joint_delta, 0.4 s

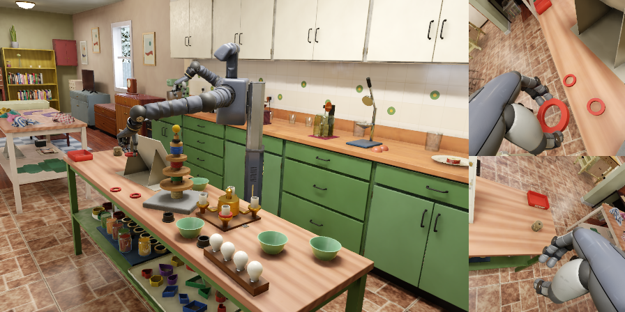R joints 103 65 -71 131 -96 88 -125, 429 -208 443, 0 0 -100, 98 21 0, 25, tips 15 27 125, 24 66 125, 6 67 125, -10 41 66, -22 39 59. L joints 106 88 -116 61 131 -68 -75, 436 639 249, 0 0 -100, -79 61 0, 48, tips 15 -15 124, 24 -78 125, 6 -78 125, -10 -42 56, -22 -42 51. Torso joints 749. Base. Camera -205 2144 663, 10 -96 -26, -99 -11 3

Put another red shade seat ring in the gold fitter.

R500503501502501500499499t500500500i500500500m500500500r500500500l500500500 L499496500499500501502485t501482497i499510498m500508498r500500500l500500500 B500500512
